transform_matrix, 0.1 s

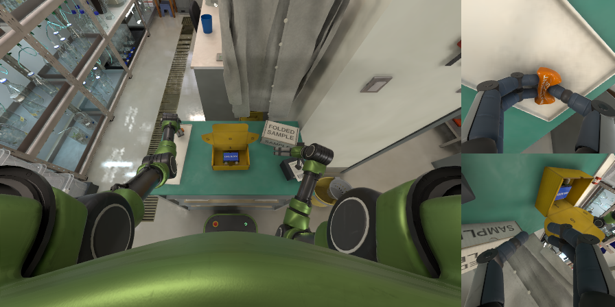R 478 -253 170, 40 65 -65, -34 76 55, 30, tips 0 -24 146, 12 23 147, -12 23 147. L 699 345 11, 2 -5 -100, 89 45 0, 12, tips 0 22 130, 12 -7 132, -12 -6 132. Base. Head 0 63. Camera 98 0 892, 45 0 -89, 0 -100 0
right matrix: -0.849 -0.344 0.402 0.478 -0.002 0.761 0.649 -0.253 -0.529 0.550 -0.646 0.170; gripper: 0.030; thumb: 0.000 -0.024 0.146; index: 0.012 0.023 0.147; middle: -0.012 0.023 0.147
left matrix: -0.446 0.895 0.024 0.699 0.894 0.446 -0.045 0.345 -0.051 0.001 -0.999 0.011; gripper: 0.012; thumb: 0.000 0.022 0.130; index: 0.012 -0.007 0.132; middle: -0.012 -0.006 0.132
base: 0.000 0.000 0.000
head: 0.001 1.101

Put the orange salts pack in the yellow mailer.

right matrix: -0.849 -0.344 0.401 0.478 -0.001 0.761 0.649 -0.253 -0.528 0.551 -0.646 0.170; thumb: 0.000 -0.024 0.145
left matrix: -0.446 0.895 0.025 0.698 0.894 0.446 -0.046 0.344 -0.052 0.002 -0.999 0.030; gripper: 0.000; thumb: 0.000 0.019 0.129; index: 0.012 -0.004 0.130; middle: -0.012 -0.004 0.131
head: 0.002 1.101
